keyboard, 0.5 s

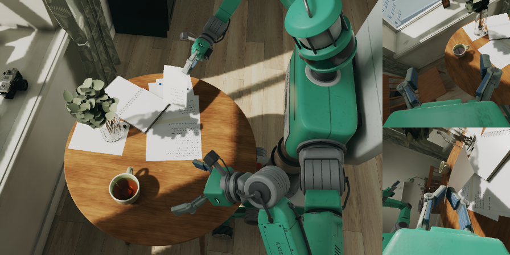R -20 1019 858, -52 24 -82, 0 96 28, 2. L -15 797 315, -79 57 23, 36 12 93, 116. Base. Camera 1184, 0 86 52, 100 0 0

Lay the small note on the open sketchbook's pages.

R> a51 f5 s21 k3 e6 j1 x2
